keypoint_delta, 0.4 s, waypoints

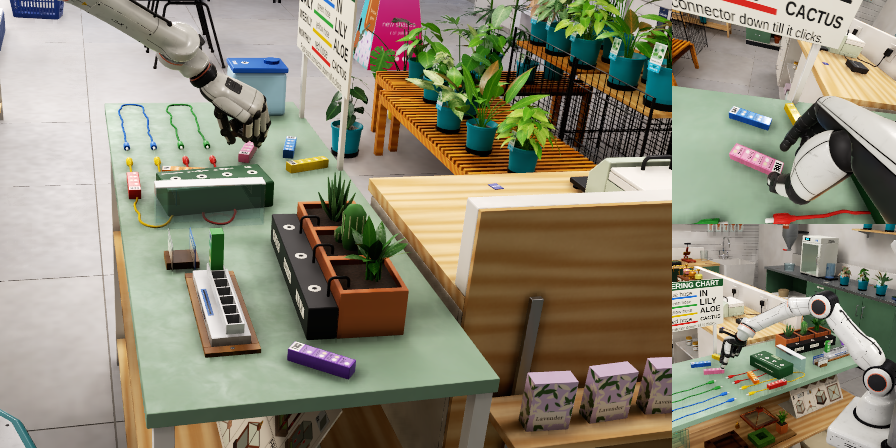R -166 715 2028, 4 94 34, 99 0 -11, 23, tips 21 35 176, 21 98 178, 9 61 105, -14 57 94, -30 56 85. Base. Camera 773, 3 41 91, 100 -7 0

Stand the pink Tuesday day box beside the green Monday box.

R502535500505500499496500500t500500500i500500500m500500500r500500500l500500500 B500500500
